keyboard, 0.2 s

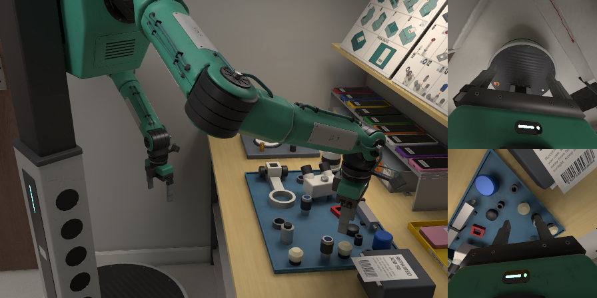R 296 593 863, -3 100 0, -50 -1 -87, 54. L -221 842 1399, 0 100 0, 68 0 -73, 110. Base. Camera 1494, 1 43 90, 100 -2 0

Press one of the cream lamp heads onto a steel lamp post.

R> d2 f21 s7 q1
